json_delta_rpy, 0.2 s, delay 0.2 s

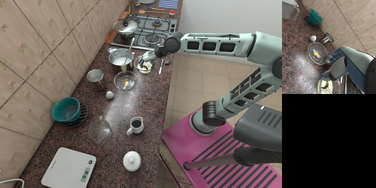R 660 196 194, 15 -1 -99, 59 81 8, 46, tips 13 10 105, 18 69 105, 4 68 106, -11 69 102, -23 70 92. Camera 219 500 742, 46 -27 -85, -52 -86 -1

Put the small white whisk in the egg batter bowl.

{"arm": {"position": {"x": 8.8, "y": -46.4, "z": -8.5}, "rotation": {"roll": 1.5, "pitch": 1.0, "yaw": -2.2}}}
